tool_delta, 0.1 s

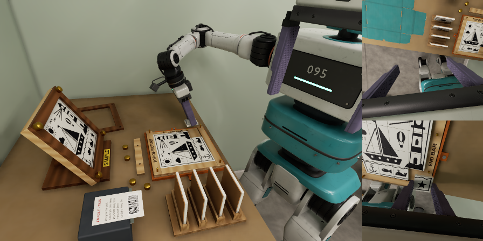R 63 457 738, 38 93 2, -24 8 97, 47. L 220 154 314, 0 100 0, -52 0 86, 128. Base. Camera 1391, 2 53 85, 100 -5 0

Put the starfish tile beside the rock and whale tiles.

R495477513502498500490 L500500500 B500500500
